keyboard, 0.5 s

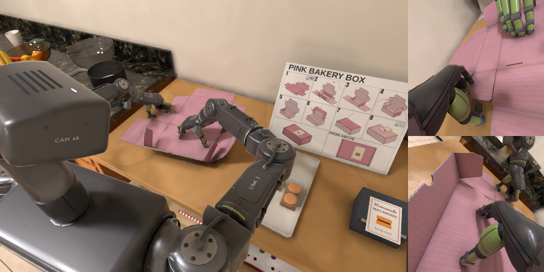R -94 700 704, -3 100 2, -87 -4 50, 96, tips 15 -14 122, 21 104 125, 4 107 125, -13 106 122, -28 104 102. L -247 713 892, 18 98 6, -96 19 -21, 29, tips 16 -17 106, 16 -78 107, 7 -44 74, -10 -40 66, -21 -39 60. Base. Camera 714, -5 69 72, 100 7 0

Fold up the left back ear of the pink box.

R> x7 middle 0 -1 1 L> d15 r2 s4 l1 thumb 0 1 1
